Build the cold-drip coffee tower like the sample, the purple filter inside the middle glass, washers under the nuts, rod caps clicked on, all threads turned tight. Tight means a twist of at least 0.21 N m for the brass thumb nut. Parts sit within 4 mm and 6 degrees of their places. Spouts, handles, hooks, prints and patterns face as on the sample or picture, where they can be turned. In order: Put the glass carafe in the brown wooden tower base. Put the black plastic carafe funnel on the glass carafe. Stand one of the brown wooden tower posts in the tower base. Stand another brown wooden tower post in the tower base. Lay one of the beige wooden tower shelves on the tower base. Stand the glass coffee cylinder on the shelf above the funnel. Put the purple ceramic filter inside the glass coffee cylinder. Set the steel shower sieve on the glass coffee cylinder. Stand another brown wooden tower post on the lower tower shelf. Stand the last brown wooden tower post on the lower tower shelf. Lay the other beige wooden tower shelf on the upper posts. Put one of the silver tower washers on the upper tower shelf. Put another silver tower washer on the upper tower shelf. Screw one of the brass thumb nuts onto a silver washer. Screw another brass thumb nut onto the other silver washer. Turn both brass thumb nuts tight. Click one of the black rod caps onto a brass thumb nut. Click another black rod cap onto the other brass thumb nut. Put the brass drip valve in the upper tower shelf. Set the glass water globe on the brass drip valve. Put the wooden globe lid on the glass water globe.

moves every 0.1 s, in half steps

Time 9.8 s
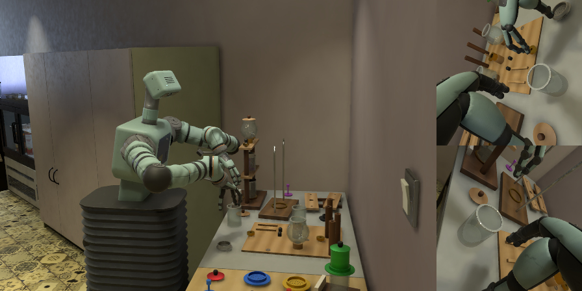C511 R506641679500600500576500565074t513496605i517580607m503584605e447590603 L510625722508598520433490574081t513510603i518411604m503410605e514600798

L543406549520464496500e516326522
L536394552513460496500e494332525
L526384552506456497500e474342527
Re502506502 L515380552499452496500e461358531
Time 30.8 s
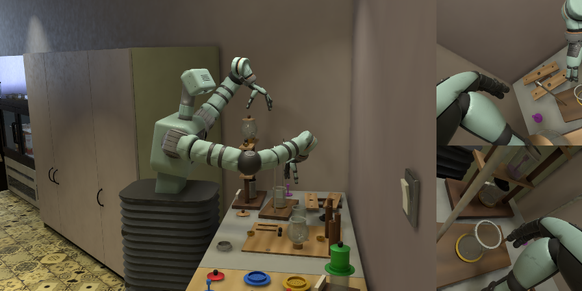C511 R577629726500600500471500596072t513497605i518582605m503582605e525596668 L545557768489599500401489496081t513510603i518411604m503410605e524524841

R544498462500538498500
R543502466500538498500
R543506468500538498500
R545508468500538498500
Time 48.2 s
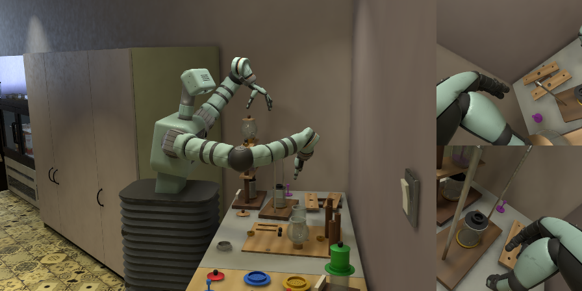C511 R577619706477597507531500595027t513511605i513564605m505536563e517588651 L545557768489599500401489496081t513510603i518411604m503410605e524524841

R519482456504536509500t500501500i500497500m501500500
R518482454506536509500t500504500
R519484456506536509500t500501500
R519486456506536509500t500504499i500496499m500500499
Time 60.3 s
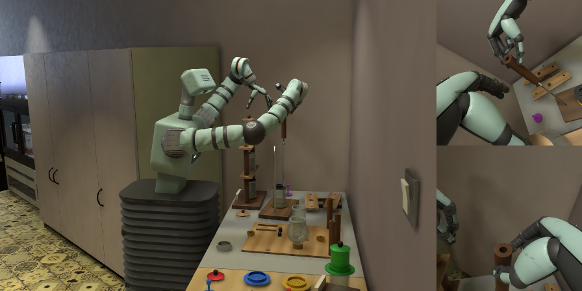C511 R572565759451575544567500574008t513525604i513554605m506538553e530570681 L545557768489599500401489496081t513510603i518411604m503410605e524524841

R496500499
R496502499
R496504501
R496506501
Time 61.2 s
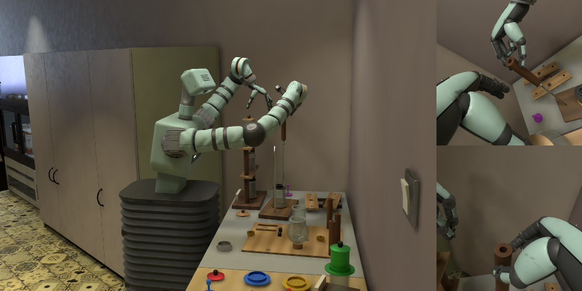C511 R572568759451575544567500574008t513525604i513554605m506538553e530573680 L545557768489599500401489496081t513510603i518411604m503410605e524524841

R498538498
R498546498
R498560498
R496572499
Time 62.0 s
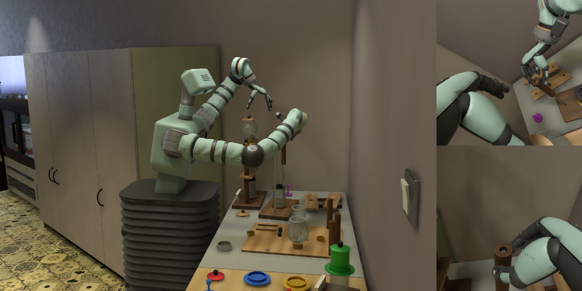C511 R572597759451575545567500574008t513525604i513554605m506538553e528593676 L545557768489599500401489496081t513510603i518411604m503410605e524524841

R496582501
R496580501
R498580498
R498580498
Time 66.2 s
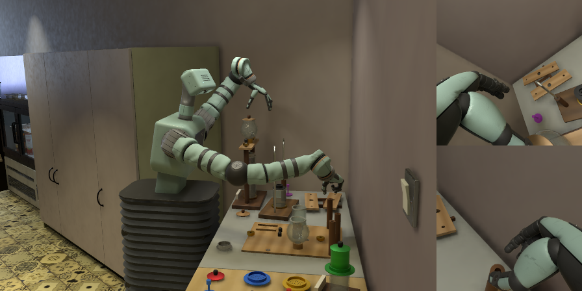C511 R605630679491587549598500519020t512517604i513562605m506537562e514601652 L545557768489599500401489496081t513510603i518411604m503410605e524524841

hold
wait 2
R497496505
R497496505500502500500
hold
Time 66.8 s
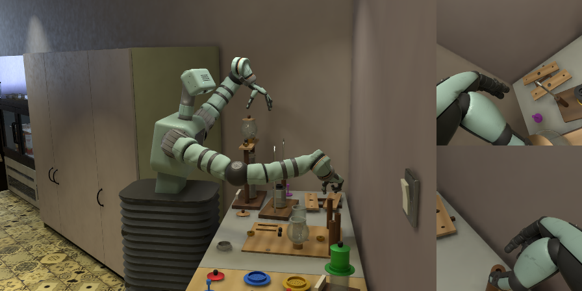C511 R605630679491587549598500518020t512517604i513562605m506537562e514601651 L545557768489599500401489496081t513510603i518411604m503410605e524524841

hold
R498508502
R498520502
R498528502
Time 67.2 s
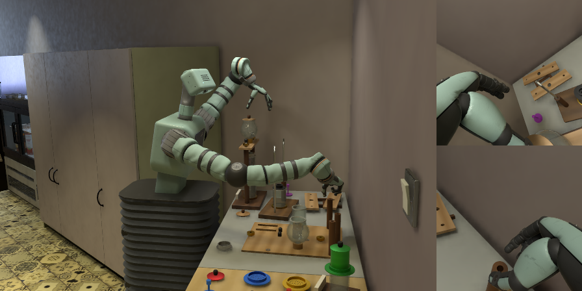C511 R605633679491587549598500518020t512517604i513562605m506537562e514603652 L545557768489599500401489496081t513510603i518411604m503410605e524524841

R498530500
R498530500
R496526503
R496520501
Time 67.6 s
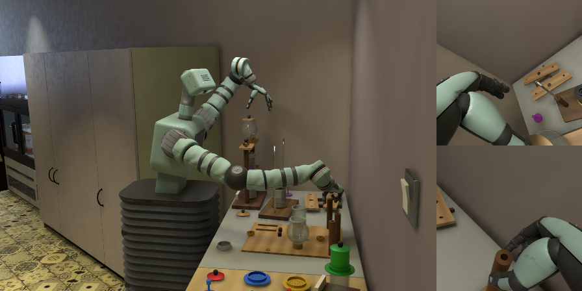C511 R605640679491587549598500518020t512517604i513562605m506537562e513606653 L545557768489599500401489496081t513510603i518411604m503410605e524524841

R496512501
R498504502
hold
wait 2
R496496501t500505500i500495500
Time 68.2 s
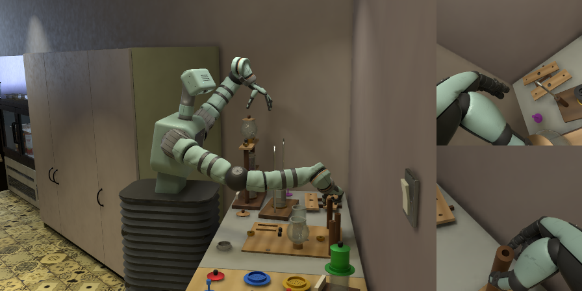C511 R605642679491587549598500518020t512517604i513562605m506537562e513607654 L545557768489599500401489496081t513510603i518411604m503410605e524524841

Rt500511500i500489500
Rt500503500i500497500
Rt501507499i501493499m500500498
Rt501500500i500498500m500500501
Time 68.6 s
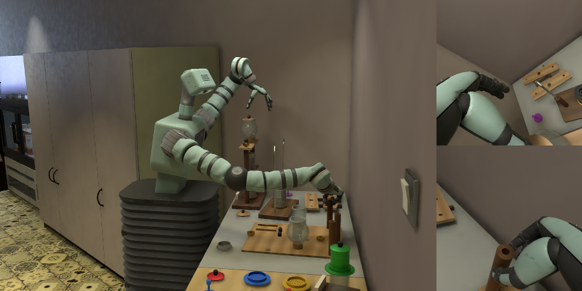C511 R605642679491587549598500518010t513523604i513555605m506537562e513607654 L545557768489599500401489496081t513510603i518411604m503410605e524524841

Rt501504499i501494499m500500499
Rt500507498i501492498m500500497
Rm500500497
Rt500507498i501492498m500500497
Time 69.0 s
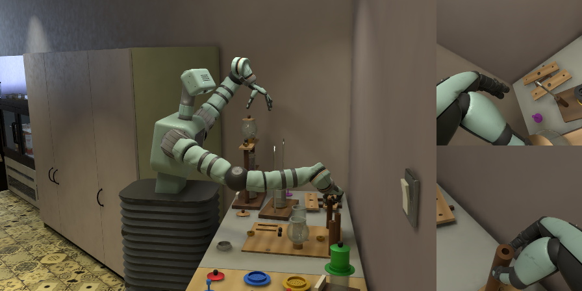C511 R605642679491587549598500518008t513524604i513553605m506537560e513607654 L545557768489599500401489496081t513510603i518411604m503410605e524524841

Rm500500497
hold
Ri501493498m500500497
hold
R496490503
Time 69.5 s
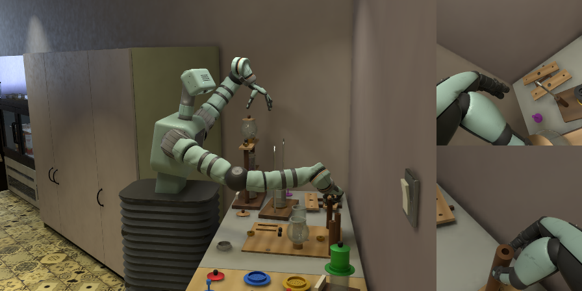C511 R605641679491587549598500518008t513524604i513553605m506537555e513607654 L545557768489599500401489496081t513510603i518411604m503410605e524524841

R496476503m500501498
R498462500
R498450500
R496438503
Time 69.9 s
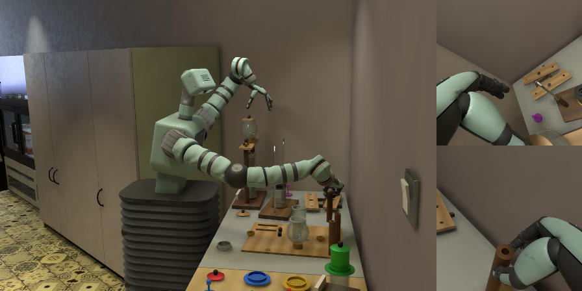C511 R605633679491587549598500518009t513524604i513553605m506538553e514604653 L545557768489599500401489496081t513510603i518411604m503410605e524524841

R493430505e504464489
R490418510
R482404515
R476398523
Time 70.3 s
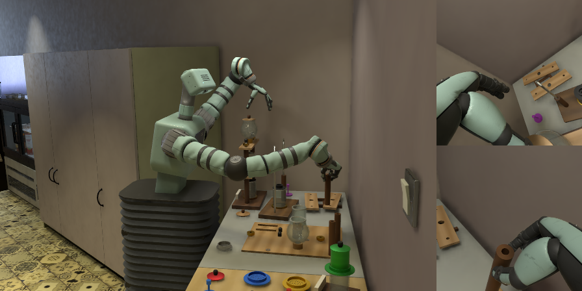C511 R603615682491587549598500518009t513524604i513553605m506538553e513596649 L545557768489599500401489496081t513510603i518411604m503410605e524524841

R470396528
R467398530
R462402535
R458406540
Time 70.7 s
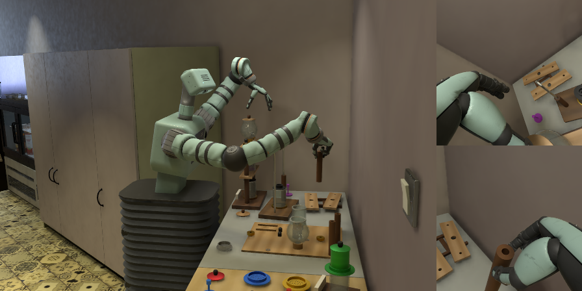C511 R595593689491587549598500518009t513524604i513553605m506538553e511586645 L545557768489599500401489496081t513510603i518411604m503410605e524524841

R454408541
R453410541
R449412544502500498500
R445414546
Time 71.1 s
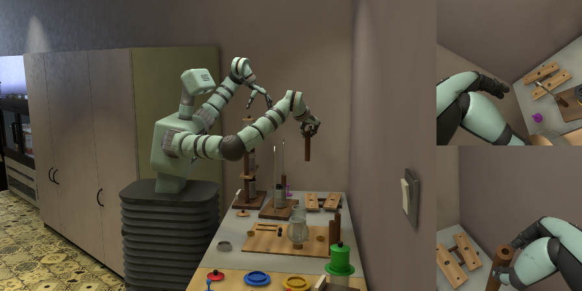C511 R585575698493587549598499517009t513524604i513553605m506538553e509576642 L545557768489599500401489496081t513510603i518411604m503410605e524524841

R443418547
R440422549
R436426552
R434432552
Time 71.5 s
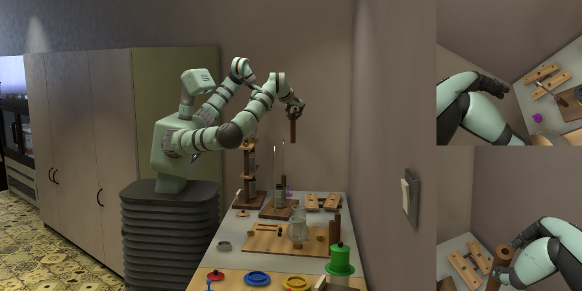C511 R572558708493587549598498517009t513524604i513553605m506538553e507565642 L545557768489599500401489496081t513510603i518411604m503410605e524524841

R432440553
R435456548
R444474540
R459496530500500500500
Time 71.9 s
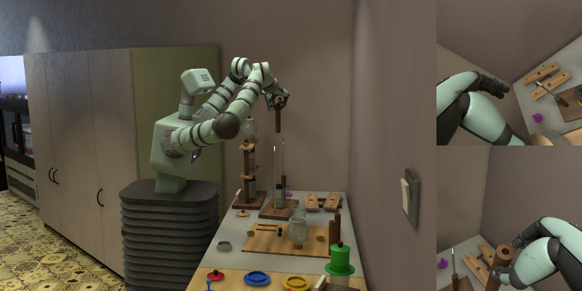C511 R559551718493587549598498517009t513524604i513553605m506538553e504557643 L545557768489599500401489496081t513510603i518411604m503410605e524524841

R475518517
R485530509
R492532503
R498524500
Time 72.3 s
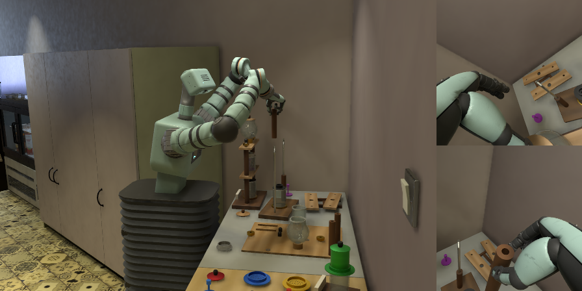C511 R556558720493587549598498517009t513524604i513553605m506538553e503559641 L545557768489599500401489496081t513510603i518411604m503410605e524524841

R498510500
hold
hold
hold
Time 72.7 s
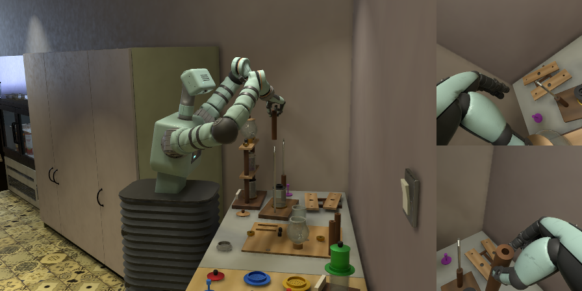C511 R556558720493587549598498517009t513524604i513553605m506538553e503560640 L545557768489599500401489496081t513510603i518411604m503410605e524524841

R498508500
R500518500
R500522500
R498520500
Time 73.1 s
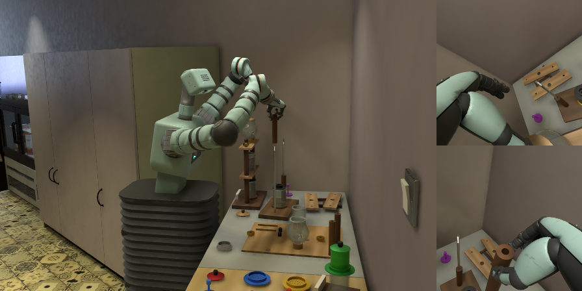C511 R557563719493587549598498517009t513524604i513553605m506538553e502562639 L545557768489599500401489496081t513510603i518411604m503410605e524524841

R496512501
R496504501
R498500502
hold
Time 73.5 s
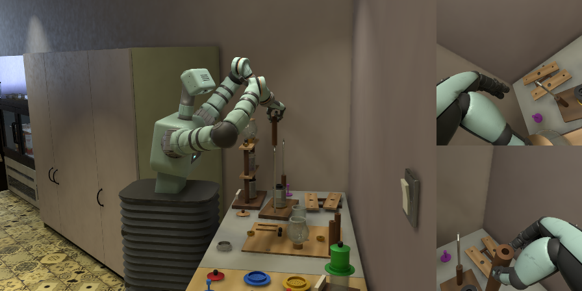C511 R557564720493587549598498517009t513524604i513553605m506538553e502564639 L545557768489599500401489496081t513510603i518411604m503410605e524524841

hold
hold
hold
R498498498
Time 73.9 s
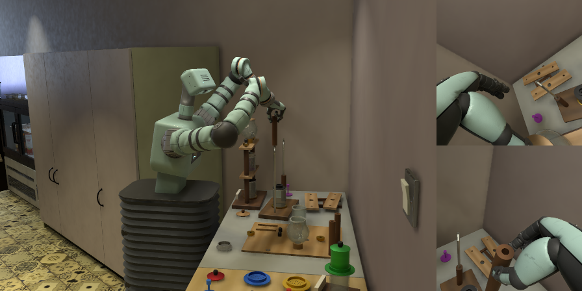C511 R557565719493587549598498517009t513524604i513553605m506538553e502564639 L545557768489599500401489496081t513510603i518411604m503410605e524524841

R498502498
R498506500
R498508500
hold
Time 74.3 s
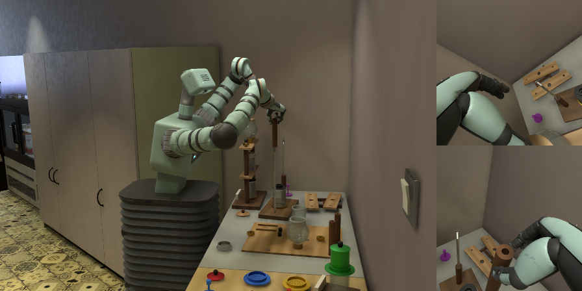C511 R557566719493587549598498517009t513524604i513553605m506538553e502565638 L545557768489599500401489496081t513510603i518411604m503410605e524524841

hold
hold
R496512503
R496526503
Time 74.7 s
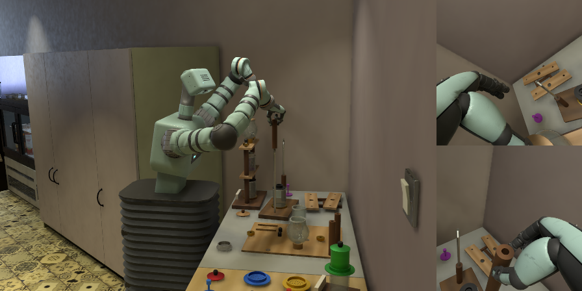C511 R557569719493587549598498517009t513524604i513553605m506538553e502565638 L545557768489599500401489496081t513510603i518411604m503410605e524524841

R498536500
R498544500
R498560500
R496574503
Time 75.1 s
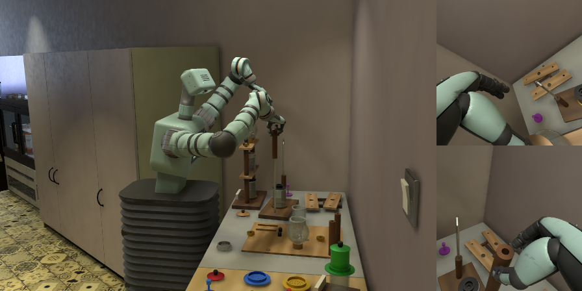C511 R557581719493587549598498517009t513524604i513553605m506538553e501571636 L545557768489599500401489496081t513510603i518411604m503410605e524524841

R496580503
R498582500e495560493
R498582500
R498582500
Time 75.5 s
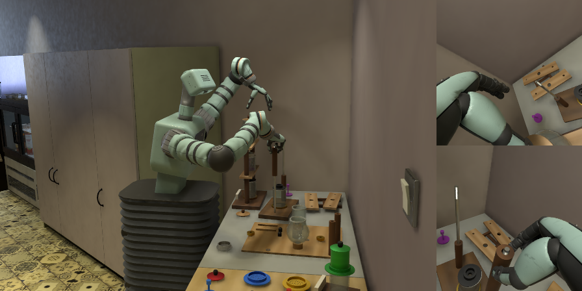C511 R557599719493587549598498517009t513524604i513553605m506538553e499583634 L545557768489599500401489496081t513510603i518411604m503410605e524525841

R498580502
R498580502
R498582500
R498582500
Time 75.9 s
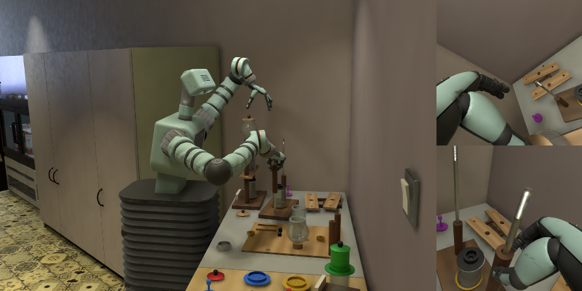C511 R557618719493587549598498518009t513524604i513553605m506538553e496595633 L545557768489599500401489496081t513510603i518411604m503410605e524525841

R498580502
R498576500
R496564501
R498550502
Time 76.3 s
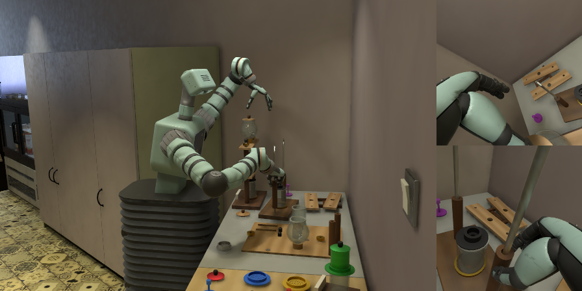C511 R557634719492587549598499518009t513524604i513553605m506538553e492606634 L545557768489599500401489496081t513510603i518411604m503410605e524525841

R498534502
R498520500e493522507
R498508500
hold
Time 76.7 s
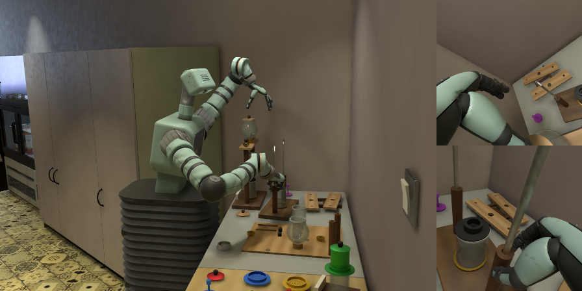C511 R557638719493587549598498517009t513524604i513553605m506538553e491610635 L545557768489599500401489496081t513510603i518411604m503410605e524524841

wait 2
Rt501505499i501494498
R498496502t500502500i500498500
R498494502t500499500i500501500
R498492500t500499500i500501500
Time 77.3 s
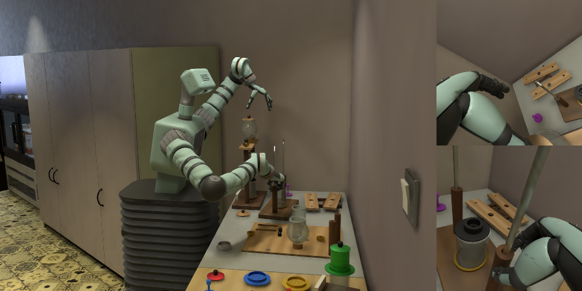C511 R557638719493587549598498517011t513523604i513554605m506538553e491610635 L545557768489599500401489496081t513510603i518411604m503410605e524524841

R499482494t500498500i500502500
R501468486t500498500i500502500
R502458477t500496500i500505500m500500501
R501450471498500500500i500505500m500499505
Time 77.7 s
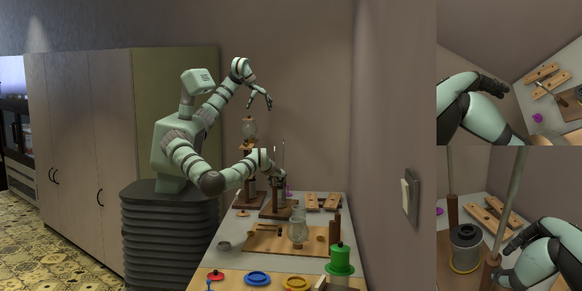C511 R557631715493587549598498517015t513520604i513558605m506538554e491606633 L545557768489599500401489496081t513510603i518411604m503410605e524524841

R500442464494502499500i500504500m500500505
R496438454487502498500m500500505
R487438441483504497500m499500505
R479440429481504497500t500499500
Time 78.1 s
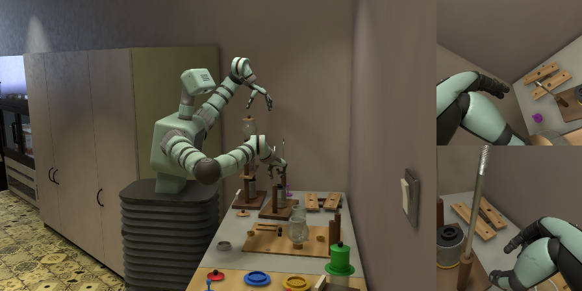C511 R556619703496591540599498515018t513518604i513561605m505537561e487593628 L545557768489599500401489496081t513510603i518411604m503410605e524524841

R469444420479504498500
R465450417480504500500
R461456418480504500500
R457458418482504499500
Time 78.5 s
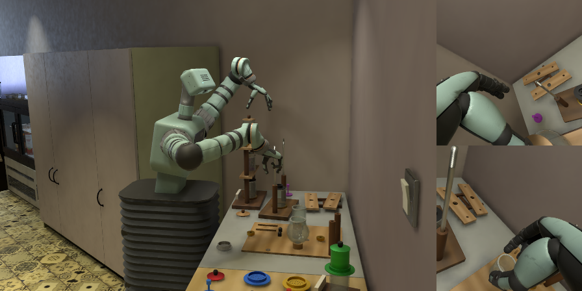C511 R549609684498596526599499512019t513518604i513561605m505537562e472578623 L545557768489599500401489496081t513510603i518411604m503410605e524524841

R455458419480504500500
R453460419480506500500
R451462419480506500500
R454462423480504500500
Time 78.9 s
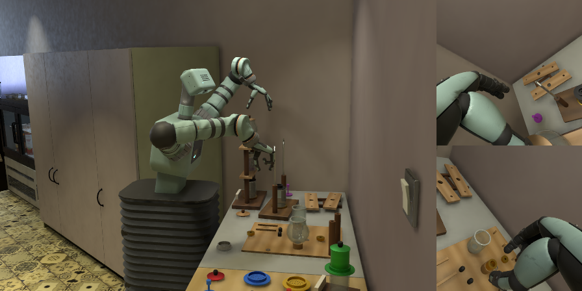C511 R539601666500599512600499508019t513518604i513561605m505537562e452560624 L545557768489599500401489496081t513510603i518411604m503410605e524524841

R458466434484504501500
R464472448486504501500
R473480460488502502500
R481484473492502501500
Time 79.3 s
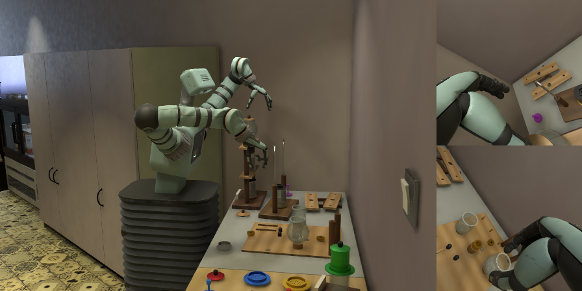C511 R532596655500600503600500506019t513518604i513561605m505537562e439546632 L545557768489599500401489496081t513510603i518411604m503410605e524524841

R490490488
hold
hold
hold
B500498500
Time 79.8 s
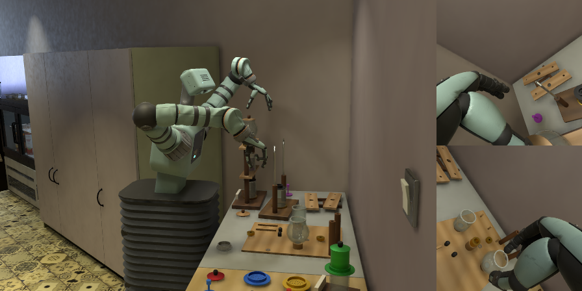C511 R532595653500600502600500506019t513518604i513561605m505537562e437545633 L545557768489599500401489496081t513510603i518411604m503410605e524524841

B500493500
B499486500
B498479500
B498471500
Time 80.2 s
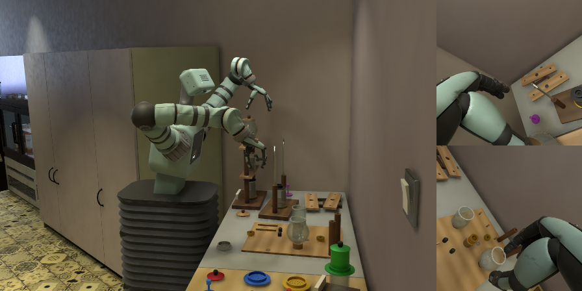C511 R531595649500600501600500506019t513518604i513561605m505537562e436545628 L544557764489599500401489496081t513510603i518411604m503410605e523524836

B498464500
B497457500
B496452500
B496447500
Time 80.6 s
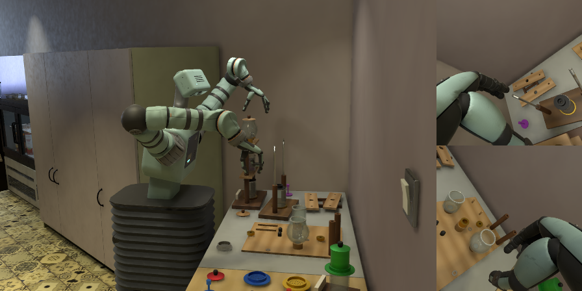C511 R526595631500600502600500506019t513518604i513561605m505537562e431545610 L539557745489599500401489496081t513510603i518411604m503410605e518524818

B496442499
B496438499
B496434500
B495432500
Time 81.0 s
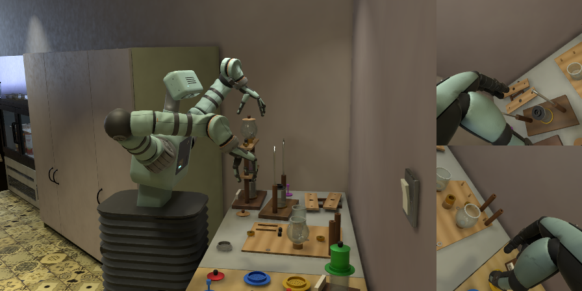C511 R518595605500600502600500506019t513518604i513561605m505537562e424545584 L531557719489599500401489496081t513510603i518411604m503410605e511524792

R498498498 B495430500
B495430500
B495429500
B495430499
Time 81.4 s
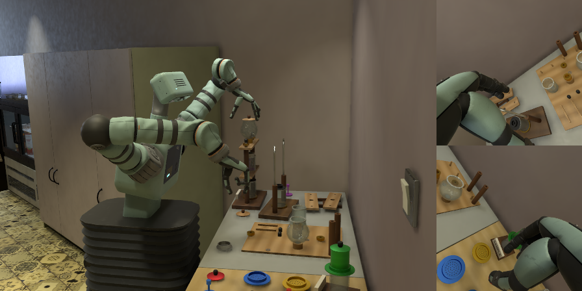C511 R510595574500600502600500506019t513518604i513561605m505537562e415545554 L523557689489599500401489496081t513510603i518411604m503410605e502524762

B495432499
B495434500
B496437500
B496441500
